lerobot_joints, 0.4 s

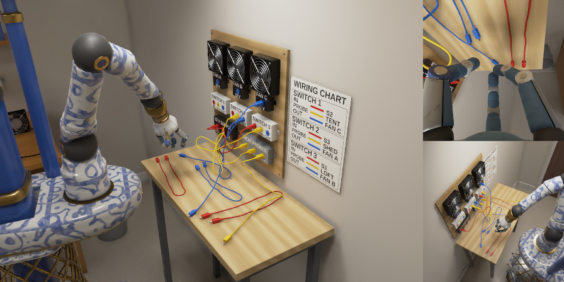R joints 68 28 95 144 -51 19 -75, 379 160 138, 29 36 -89, -79 62 -1, 18, tips 0 -34 147, 7 4 147, -8 4 147. Torso joints 508. Base. Camera 179 -1123 771, 23 87 -44, 96 -28 -4
{"j1.pos": 68.2, "j2.pos": 28.0, "j3.pos": 94.6, "j4.pos": 144.4, "j5.pos": -50.9, "j6.pos": 18.7, "j7.pos": -75.3, "grip.pos": 12, "thumb_x.pos": 0.0, "thumb_y.pos": -33.5, "thumb_z.pos": 146.7, "index_x.pos": 6.9, "index_y.pos": 3.9, "index_z.pos": 147.0, "middle_x.pos": -8.0, "middle_y.pos": 4.4, "middle_z.pos": 147.1, "t1.pos": 507.8, "forward.pos": 0.0, "left.pos": 0.0, "turn_left.pos": 0.0}

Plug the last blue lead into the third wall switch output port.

{"j1.pos": 53.1, "j2.pos": 39.4, "j3.pos": 73.3, "j4.pos": 142.5, "j5.pos": -63.6, "j6.pos": 15.9, "j7.pos": -88.4, "grip.pos": 12, "thumb_x.pos": 0.0, "thumb_y.pos": -33.0, "thumb_z.pos": 146.7, "index_x.pos": 6.6, "index_y.pos": 3.8, "index_z.pos": 146.9, "middle_x.pos": -7.6, "middle_y.pos": 4.0, "middle_z.pos": 146.9, "t1.pos": 507.8, "forward.pos": 0.2, "left.pos": 0.0, "turn_left.pos": 0.0}
